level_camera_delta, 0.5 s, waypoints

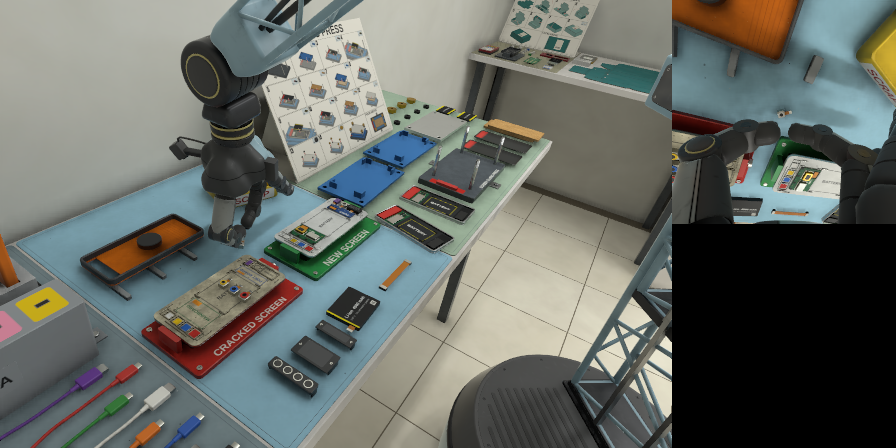R -112 448 621, 4 99 11, 29 -12 95, 8, tips 0 -16 157, 30 125 157, 0 15 160, -30 122 160. Camera 1285, 5 56 83, 100 -10 0

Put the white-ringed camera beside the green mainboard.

R496528500500497501501t500500500i500501500m500500500r500502498
